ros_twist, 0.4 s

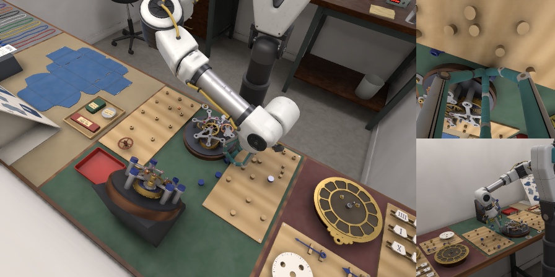R 385 74 882, -6 -30 -95, 97 -25 1, 0, tips 0 -6 199, 5 3 200, -4 2 200. Camera 827 175 1547, -56 -25 -79, -50 86 8

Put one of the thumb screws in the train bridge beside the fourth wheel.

twist: {linear: {x: 0.024, y: -0.006, z: 0.000}, angular: {x: 0.00, y: 0.00, z: 0.00}}
gripper: {position: 0.000}
thumb: {thumb_x: 0.000, thumb_y: 0.000, thumb_z: 0.000}
index: {index_x: 0.005, index_y: 0.000, index_z: -0.001}
middle: {middle_x: -0.002, middle_y: 0.000, middle_z: -0.001}
